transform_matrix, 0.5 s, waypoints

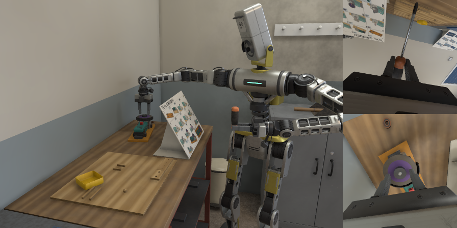R 215 -691 114, 0 0 -100, -34 94 0, 50. L 409 46 215, 50 -87 0, 87 50 0, 26. Base. Camera 1433 539 584, -74 -61 -27, -63 77 -1
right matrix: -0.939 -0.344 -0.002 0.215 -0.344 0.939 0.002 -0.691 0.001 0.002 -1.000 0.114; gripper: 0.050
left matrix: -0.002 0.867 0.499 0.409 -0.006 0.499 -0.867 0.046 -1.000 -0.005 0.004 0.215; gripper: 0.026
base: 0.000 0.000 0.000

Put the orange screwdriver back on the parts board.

right matrix: -0.503 -0.864 -0.001 0.178 -0.864 0.503 0.001 -0.707 -0.001 0.002 -1.000 0.131
left matrix: -0.004 0.867 0.498 0.409 -0.003 0.498 -0.867 0.046 -1.000 -0.005 0.001 0.216; gripper: 0.001
